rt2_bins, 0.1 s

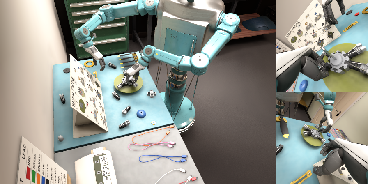R 461 -401 112, 0 0 -100, 26 97 0, 51, tips 15 14 125, 21 80 125, 4 80 125. L 448 -162 76, 5 0 -100, -87 50 -4, 18, tips 13 -28 124, 19 -61 126, 4 -61 125. Base. Camera 1258 310 962, -61 -33 -72, -49 87 2

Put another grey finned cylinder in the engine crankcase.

0 128 128 128 128 128 128 119 128 128 128 128 128 128 128 128 128 128 127 127 129 128 128 248 128 128 128 128 128 128 128 128 128 128 128 128
